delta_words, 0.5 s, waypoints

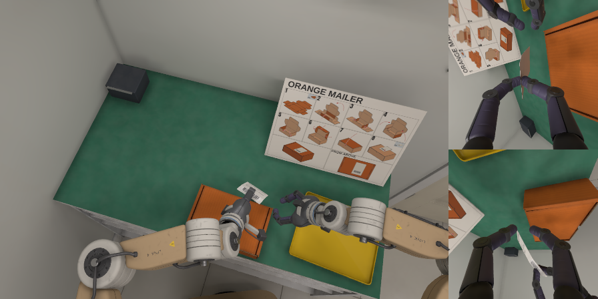R 167 952 246, -43 84 34, -58 3 -82, 21, tips 0 -19 146, 0 18 147. L 70 896 259, 33 69 64, -40 72 -57, 0, tips 0 3 144, 0 -7 145. Base. Camera 1896, 0 91 41, 100 0 0

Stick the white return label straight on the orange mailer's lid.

R left 1 away 1 tipaway 0 open 1t500500500i500500500 L left 1 away 1 tipaway 0t500474482i500541468 B457431634
